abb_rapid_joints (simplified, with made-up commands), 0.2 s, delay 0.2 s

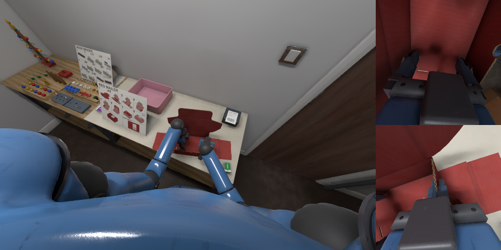R joints -31 -4 95 -26 -64 45, 498 -65 33, 61 -9 -79, -14 -99 1, 7. L joints -13 6 93 9 -96 -75, 463 93 33, 1 -16 -99, -100 -2 0, 94. Torso joints 676. Base. Camera 96 11 849, 53 9 -84, 16 -99 0
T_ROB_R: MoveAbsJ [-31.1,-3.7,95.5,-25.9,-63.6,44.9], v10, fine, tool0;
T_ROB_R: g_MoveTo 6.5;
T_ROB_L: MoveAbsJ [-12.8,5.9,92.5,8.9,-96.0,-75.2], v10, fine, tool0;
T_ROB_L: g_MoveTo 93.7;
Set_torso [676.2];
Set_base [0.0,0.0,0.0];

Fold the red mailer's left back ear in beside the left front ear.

T_ROB_R: MoveAbsJ [-30.8,-3.6,93.8,-26.1,-61.6,45.4], v40, fine, tool0;
T_ROB_R: g_MoveTo 0.0;
T_ROB_L: MoveAbsJ [-0.5,5.0,95.1,14.3,-100.7,-77.6], v300, fine, tool0;
T_ROB_L: g_MoveTo 68.0;
Set_base [-0.2,0.0,0.0];
